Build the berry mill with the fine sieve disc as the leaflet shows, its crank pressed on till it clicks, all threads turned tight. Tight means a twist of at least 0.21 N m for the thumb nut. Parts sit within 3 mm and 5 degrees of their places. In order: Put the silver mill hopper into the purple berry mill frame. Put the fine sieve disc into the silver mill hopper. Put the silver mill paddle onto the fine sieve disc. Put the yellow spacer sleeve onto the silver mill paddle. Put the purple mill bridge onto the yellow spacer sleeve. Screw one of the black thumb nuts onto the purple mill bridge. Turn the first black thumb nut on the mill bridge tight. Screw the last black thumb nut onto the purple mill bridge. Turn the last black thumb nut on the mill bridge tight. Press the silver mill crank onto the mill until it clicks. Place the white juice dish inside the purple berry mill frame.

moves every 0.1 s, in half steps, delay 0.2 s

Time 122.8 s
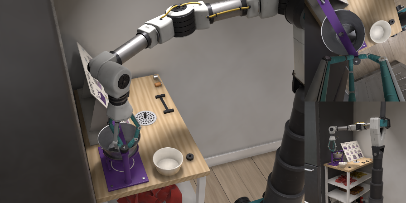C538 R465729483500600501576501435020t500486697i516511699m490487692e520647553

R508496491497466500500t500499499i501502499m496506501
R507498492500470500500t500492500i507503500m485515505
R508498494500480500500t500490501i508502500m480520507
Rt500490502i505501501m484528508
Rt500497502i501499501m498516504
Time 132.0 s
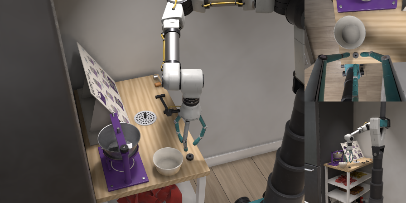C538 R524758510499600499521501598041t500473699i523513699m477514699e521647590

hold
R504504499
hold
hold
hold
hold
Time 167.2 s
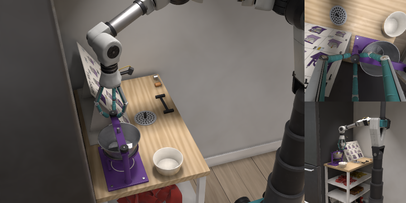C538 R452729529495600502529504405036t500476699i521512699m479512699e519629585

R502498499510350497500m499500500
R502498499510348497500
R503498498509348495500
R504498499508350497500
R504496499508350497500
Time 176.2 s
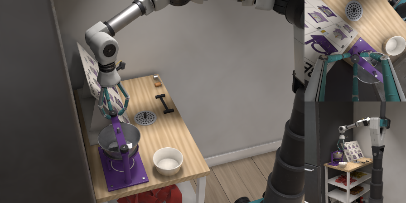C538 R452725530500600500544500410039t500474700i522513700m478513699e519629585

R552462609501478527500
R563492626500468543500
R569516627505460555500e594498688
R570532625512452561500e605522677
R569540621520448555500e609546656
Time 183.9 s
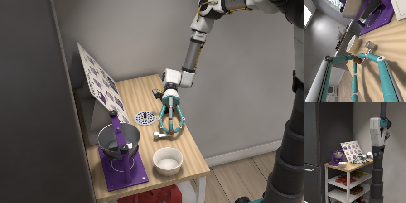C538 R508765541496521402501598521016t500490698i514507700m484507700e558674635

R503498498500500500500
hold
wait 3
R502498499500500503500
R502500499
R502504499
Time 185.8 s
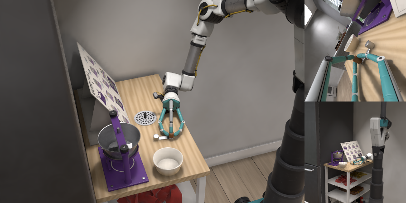C538 R508768541495521402500598521016t500489698i514506700m484508700e558677633

Rt500499500i501501500m499501500
Rt500498499i501502499m499502499
Rt500497500i502502500m498502500
Rt500490501i506505500m494504500
Ri505504500m496503500
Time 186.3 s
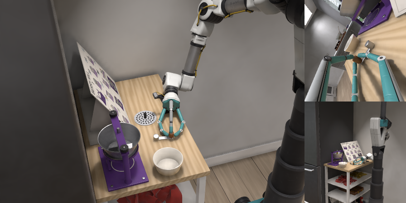C538 R508768541495521402500598521024t500486698i517508700m481510700e558677633

Rt500493501i503503500m499502500
hold
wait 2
R496468521502500499500t500497500i502501500m498501500
R490442539505500493500
R483430536521506478500
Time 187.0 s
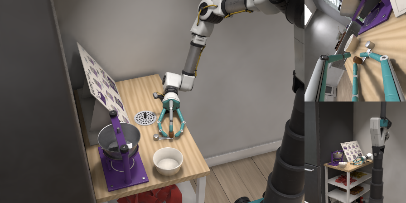C538 R508768541496521402500598521036t500476700i521512700m479512700e558676634

R482442516536512462500e502406544
R482454496547518450500
R482464486552522447500
R482470484552528447500
R482474484552532449500
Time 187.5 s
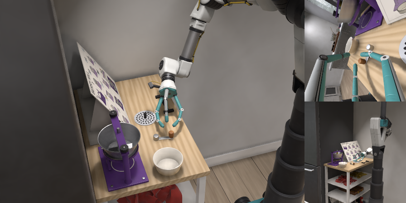C538 R504758545496545411528586542040t500474700i523513700m477513700e559657643

R485476484550534453500
R486478483549536459500
R486480483547536463500e445428462
R486480483545538467500e438422450
R485482484545538470500e433428441
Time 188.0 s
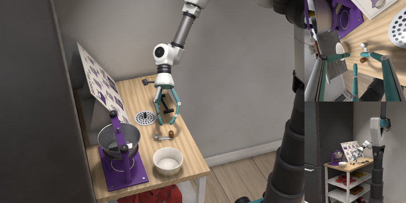C538 R500756543497575433564552556040t500474700i523513700m477513700e551643640

R486484483545542473500e436436431
R486486483546544474500e436446421
R485490481550548476500e433448408
R481492479551552478500e429454390
R480498475555556482500e433466385
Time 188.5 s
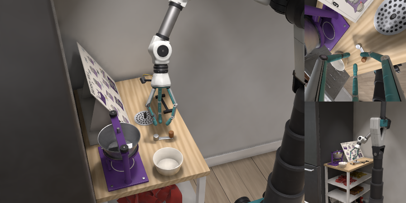C538 R497754542498591458586524546040t500474700i523513700m477513700e537628625

R480506475553556487500e440486384
R486520478545548493500e451512399
R490532485535538496500e463530417
R495530491522522498500e479538453
R499520496e491534482
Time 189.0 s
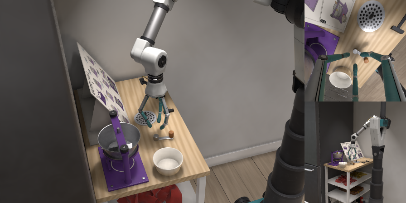C538 R492758540500600495599501513040t500474700i523513700m477513700e525626602

Re500520503
hold
hold
hold
hold
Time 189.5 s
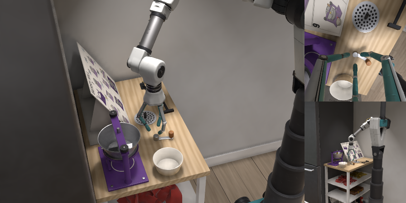C538 R492760540500600500600500508040t500474700i523513700m477513700e523629600

R503524498500502500500e499536506
R503548498
R503562500e502576506
R500556500501502502500e506574511
R503536500
hold
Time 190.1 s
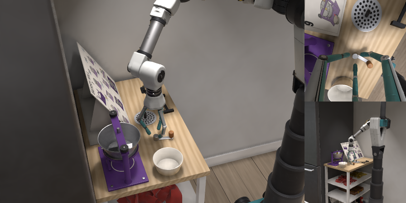C538 R492769540500600500600500507040t500474700i523513700m477513700e524639600

R502502499
hold
R503498498500500500500
hold
Rt500506500i494497500m505497500
Rt500511500i489494500m510494500
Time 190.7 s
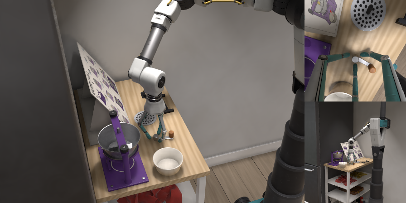C538 R492772540500600500600500507040t500474700i523513700m477513700e524642601

Rt500512500i489494500m511494500
Rt500504499i494497498m505497498
Rt500512495i485491493m515491493
Rt500521491i473484486m527484487
Rt500526489i467481483m533481484
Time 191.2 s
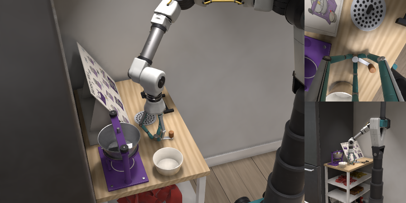C538 R492772540500600500600500507019t500485698i513508699m486508699e524642601

Ri468481484
R502478499m532480484e505500513
R500446497t500524491m532479484e510492525
R493408491500486500500e511474530
R486380478500460500500
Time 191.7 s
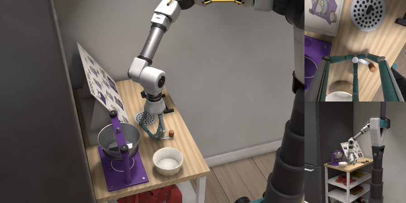C538 R492767539500600500600500507017t500486698i512507698m487509699e524642602

R473372468500434500500
R465376456500414500500
R459390451502402499500
R455404446502398499500
R450414443500396500500
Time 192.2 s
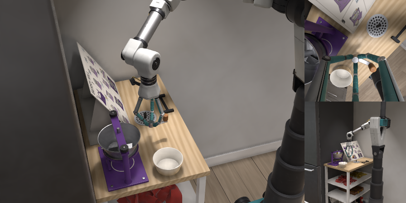C538 R486744533500600500586500550017t500486698i512507698m487509699e525632603

R448422439500398500500
R445426436500396500500t500523491i469482484m532478483e484484441
R443428433500396500500e483484430
R435430427500400500500
R427432420500404503500
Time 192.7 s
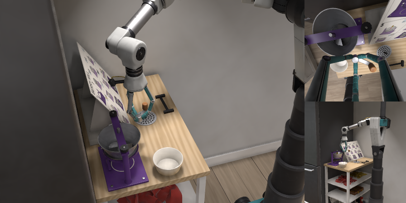C538 R472727519501600500520500598017t500486698i512508698m487509699e521628591

R431452422500420503500
R444484435500444503500
R464506454500468500500
R482512476
R494508492
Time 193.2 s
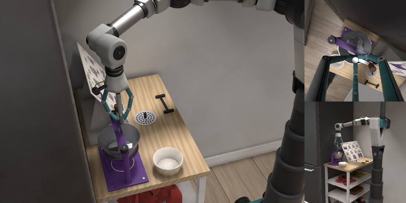C538 R460720506501600500475500597017t500486698i512508698m487509699e518630572

R500500497
R503498500500500503500
Rm532477483
hold
hold
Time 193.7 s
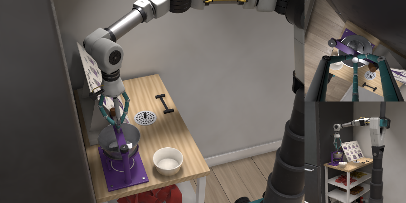C538 R458722505500600500473500596017t500486698i512508698m487509699e518631571

hold
R505500496504506505500
R503502495505510506500
R505506493505508506500
R503508495
R503510498
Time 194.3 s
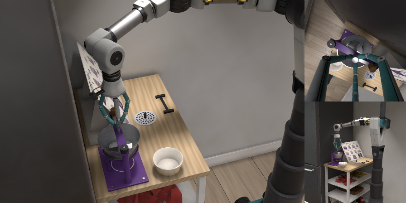C538 R458722505498600502477498597017t500486698i512508698m486509699e518630570

R503512500
R503510500
R504510499
R504510499
R504512499
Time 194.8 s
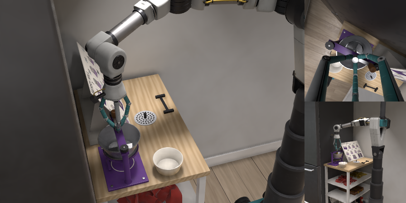C538 R458725505497600502477497597017t500486698i512508698m486509699e518632569

R503510498
R503510498
R503510498
R503510498
R504496499
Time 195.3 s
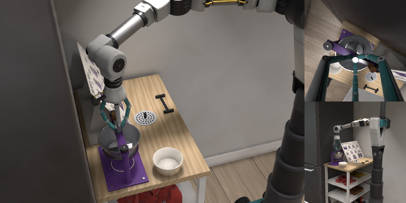C538 R458728505497600503477497597017t500486698i512508698m486509698e518633569

hold
hold
hold
hold
hold
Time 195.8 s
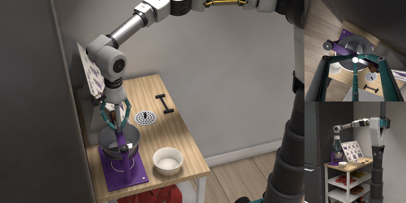C538 R458728505497600503477497597017t500486698i512508698m486509698e518633569

R502506499t500527489i464480481m537473478
R503514498t500534485i456475474m545469471
R503520498i455475473m546469470
R504526499t499535485i455474473
R503532498
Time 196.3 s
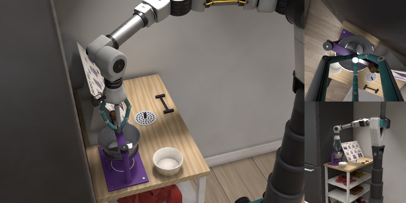C538 R458728505497600502477497597016t500486697i511508698m487508698e518633569

R503536500t500536483i455473472m546472472
R503538500
R503534500502500499500
R503524500
R503510500
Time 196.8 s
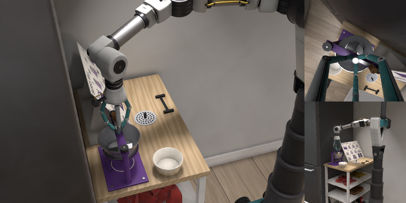C538 R458729505496600502478497597016t500488696i511509698m487510698e518635568

R503496500
R506486501
R506484501
hold
hold
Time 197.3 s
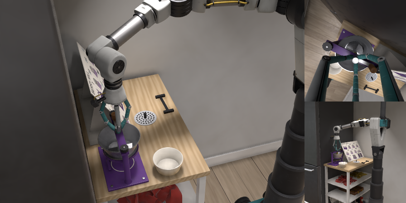C538 R458728505497600503478496597016t500488697i511508698m487510698e518634568

hold
R506494498
R506500498500502500500
hold
hold
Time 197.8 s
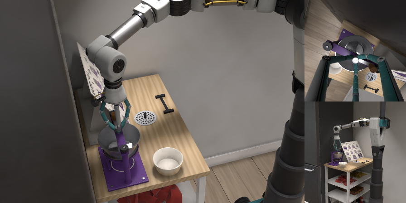C538 R458728505497600503478497597016t500488697i511508698m487510698e518633569

R503500498
hold
hold
hold
hold
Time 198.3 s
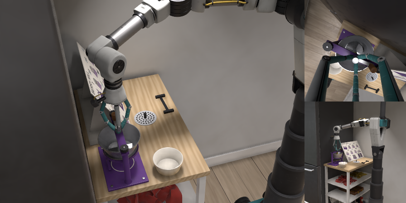C538 R458728505497600503478497598016t500488697i511508698m487510698e518634568

hold
R504500499
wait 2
Rt500518493i476486489m525484489
Rt500499500i500500501m500500501
R503500500i501500500m499500500
Rt500499500i501500500m499501500
Rt500499500i501500499m499501499
Rt500498500i501501500m498501500
Rt500497500i503502500m497502500
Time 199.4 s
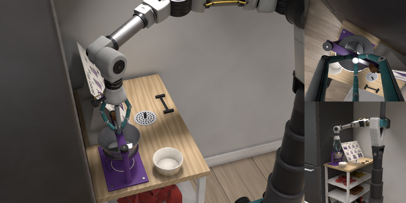C538 R459729505497600503478497598022t500484697i514509698m484512699e518634568

Rt500497500i502502500m498501500
Ri504502500m498500500
Rt500497501i504501500m498499500
R503494498t500496502i504501501
Rt500496502m498500501
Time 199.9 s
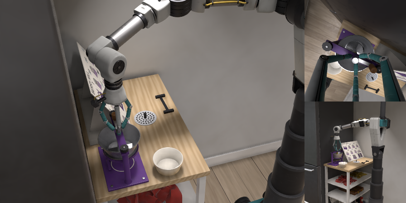C538 R458729505497600503478497598031t500480698i519512698m481512699e518634569

Ri502500501
hold
Rt500499500
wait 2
R507462499t500501500i499500500m501499500
R518432501500500503500
R552436505498500507500
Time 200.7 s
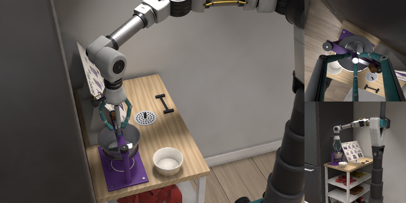C538 R459728505497600503478497598036t500476699i521512700m479513700e518633569

R591470513491500512500
R609508516486500521500
R606526519479500529500e522478620
R601534515476500534500
R598538512474500535500
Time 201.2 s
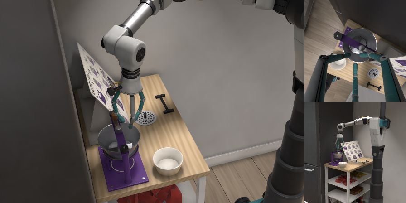C538 R475723507482598494479502598034t500477699i520512700m480512700e520625587

R604544510477500533500
R613552511481500525500
R617560510485498510500
R615566511488498494500e509534534
R610574511487498490500
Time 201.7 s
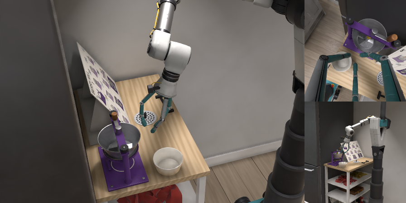C538 R494732509464592481477511597034t500477699i520512700m480512700e524626601

R601580510485498494500
R581584506486498498500
R557576501490500503500
R532554498
R516530498498500501500
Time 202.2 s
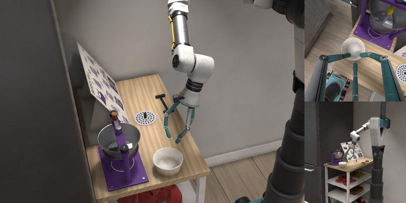C538 R513749510468590472477521595034t500477699i520512700m480512700e525637605

R506510498
hold
hold
hold
hold
R496524495e498512491
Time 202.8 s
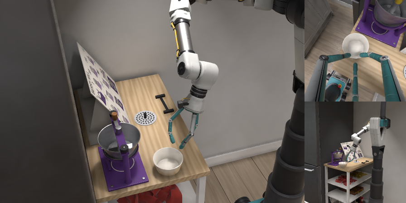C538 R515753509467590471476522595034t500477699i520512700m480512700e525640605

R491550492e495526481
R490568490e495538474
R490562490e497536480
R496542495e500526490
Re502514499
hold
